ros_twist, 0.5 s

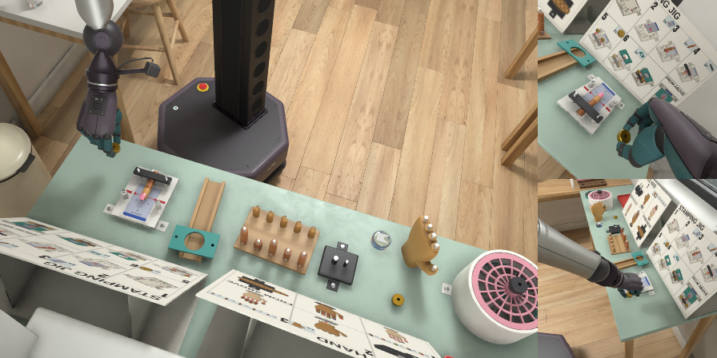R 560 202 82, 0 0 -100, 84 54 0, 10, tips 15 30 124, 16 64 125, 6 45 63, -10 42 56, -22 42 51. Base. Camera 848 812 942, -45 -30 -84, -64 76 7

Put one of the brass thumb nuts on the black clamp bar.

twist: {linear: {x: -0.013, y: 0.087, z: -0.014}, angular: {x: 0.01, y: 0.01, z: 0.44}}
gripper: {position: 0.000}
thumb: {thumb_x: 0.000, thumb_y: 0.000, thumb_z: 0.000}
index: {index_x: 0.000, index_y: 0.000, index_z: 0.000}
middle: {middle_x: 0.000, middle_y: 0.000, middle_z: 0.000}
ring: {ring_x: 0.000, ring_y: 0.000, ring_z: 0.000}
little: {little_x: 0.000, little_y: 0.000, little_z: 0.000}
cmd_vel: {linear: {x: 0.000, y: 0.000}, angular: {z: 0.000}}
